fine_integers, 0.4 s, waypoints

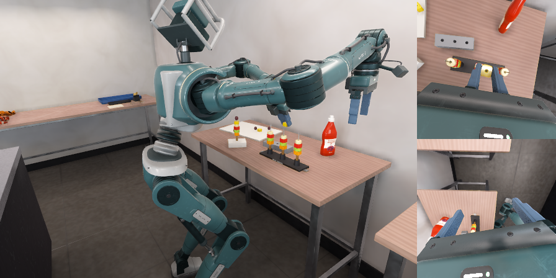R 468 -408 306, 0 0 -100, -87 -50 0, 110. L 447 -62 196, 48 12 -87, 25 -97 0, 24. Base. Camera -161 -979 518, 24 91 -34, 96 -28 -6
46783,-40834,30647,-27171,15743,32,11000,44722,-6152,19603,-29530,-3718,-7873,2368,0,0,0

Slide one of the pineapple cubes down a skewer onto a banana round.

46778,-40847,30632,-27163,15740,40,11000,43648,-12667,19633,-29452,-3918,-7854,2223,-10,5,-1
